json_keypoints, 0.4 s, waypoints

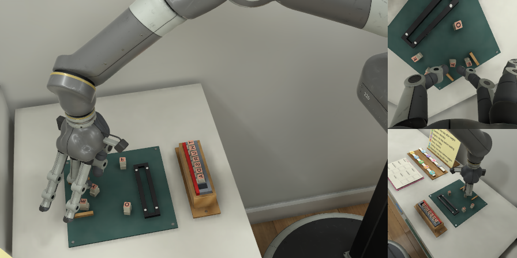R 707 -210 67, 2 3 -100, 74 68 3, 17, tips 0 -21 175, 30 122 159, 0 19 178, -30 124 157. Camera 749 579 1001, -24 -65 -72, -94 33 1
{"arm": {"points": [704.9, -212.7, 186.9, 693.0, -222.2, 66.5, 720.5, -197.0, 67.5], "thumb": [0.0, -21.2, 175.2], "index": [30.3, 122.2, 159.2], "middle": [0.0, 19.4, 177.7], "ring": [-30.3, 124.4, 157.3]}}

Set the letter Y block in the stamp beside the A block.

{"arm": {"points": [704.7, -211.5, 157.4, 693.8, -221.6, 36.9, 721.2, -196.0, 38.1], "thumb": [0.0, -20.9, 175.2], "index": [30.3, 125.6, 156.0], "middle": [0.0, 19.5, 177.7], "ring": [-30.3, 124.3, 157.5]}}
